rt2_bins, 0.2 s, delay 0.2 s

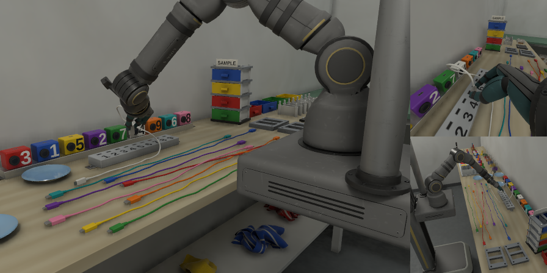R 591 88 90, 66 -1 -75, 2 -100 3, 4, tips 12 28 105, 13 52 105, 5 38 53. Base. Camera -182 704 326, 62 -74 -26, -77 -64 0

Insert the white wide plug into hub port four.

0 129 128 127 128 128 128 255 127 126 129 127 131 129 128 128 128 128 128 128
